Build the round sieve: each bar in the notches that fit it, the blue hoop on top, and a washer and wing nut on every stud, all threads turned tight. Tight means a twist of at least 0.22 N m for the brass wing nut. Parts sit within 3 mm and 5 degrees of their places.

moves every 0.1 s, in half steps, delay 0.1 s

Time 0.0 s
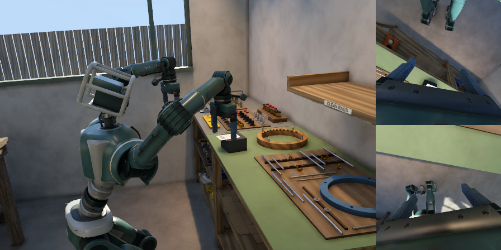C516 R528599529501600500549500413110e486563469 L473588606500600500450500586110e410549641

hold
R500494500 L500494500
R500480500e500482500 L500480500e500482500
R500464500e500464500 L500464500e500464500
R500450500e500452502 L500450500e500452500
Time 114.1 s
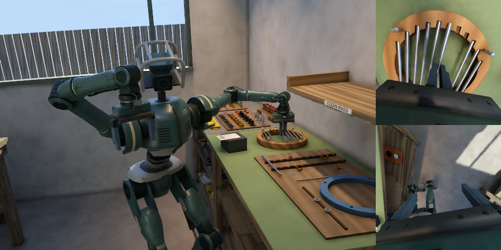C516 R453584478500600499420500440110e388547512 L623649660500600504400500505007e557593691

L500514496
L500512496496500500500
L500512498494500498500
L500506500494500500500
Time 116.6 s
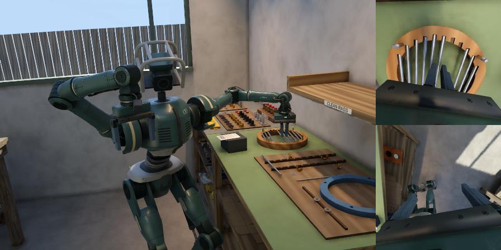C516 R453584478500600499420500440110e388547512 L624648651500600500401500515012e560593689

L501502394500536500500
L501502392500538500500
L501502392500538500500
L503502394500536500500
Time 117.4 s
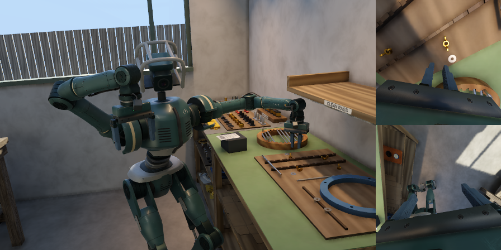C516 R453584478500600499420500440110e388547512 L626648608499600501422499562022e580600666

L501502394500538498500e535510416
L501502394500536498500
L503500392500536498500
L501502392500538500500
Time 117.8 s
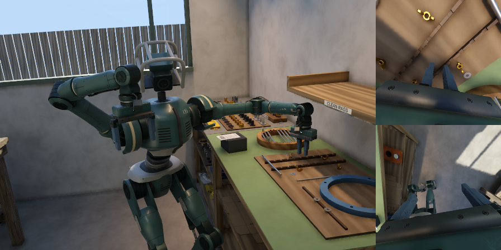C516 R453584478500600499420500440110e388547512 L626649586500600500441500581022e588603649

L501502394500538500500
L501502394500536500500
L504502396500536498500
L502502404498534498500
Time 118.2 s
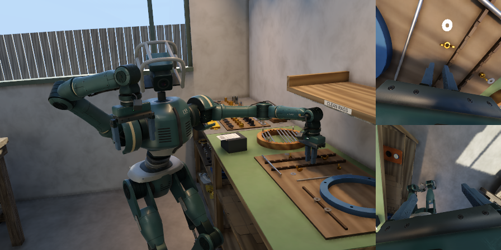C516 R453584478500600499420500440110e388547512 L627649563499600501465499594022e591604627

L501502416498530498500
L502500438500522500500
L501500456500514500500
L501500480500506498500
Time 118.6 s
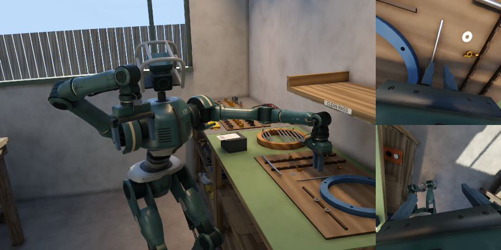C516 R453584478500600499420500440110e388547512 L628649546500600500485500599022e588603608

hold
hold
L500500500
hold
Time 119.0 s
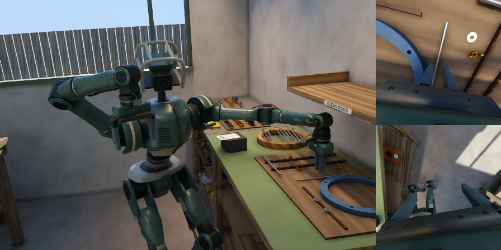C516 R453584478500600499420500440110e388547512 L628649543500600500488500599022e588603605

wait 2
L502514498500500502500
L502528496
L500534496
L498530496
